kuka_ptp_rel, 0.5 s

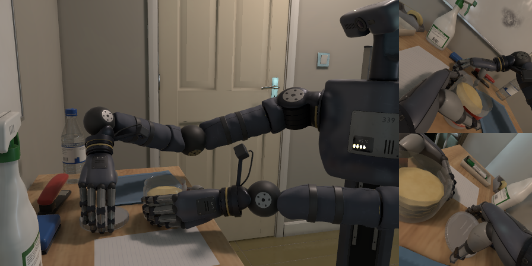R joints 54 55 -22 60 84 -87 -53, 592 -487 13, 1 1 -100, 71 70 1, 96, tips 16 -11 124, 21 104 125, 4 103 125, -13 101 121, -28 98 105. L joints 65 -16 -82 58 -135 10 -80, 508 -390 49, -29 -93 -22, -96 29 0, 93, tips 15 10 123, 21 -98 125, 4 -98 125, -12 -98 121, -28 -95 107. Torso joints 519. Camera 1077 29 340, -85 -50 -20, -51 86 1

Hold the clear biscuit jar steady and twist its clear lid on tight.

R: PTP_REL {A1 19.40, A2 -5.96, A3 -5.45, A4 -17.83, A5 -1.36, A6 -17.36, A7 -20.63}
R: GRIP(84.6)
L: PTP_REL {A1 -0.10, A2 0.05, A3 0.13, A4 0.16, A5 -0.16, A6 0.10, A7 -0.01}
L: GRIP(80.6)
L: SET_ring({ring_x -0.6, ring_y -1.6, ring_z -0.3})
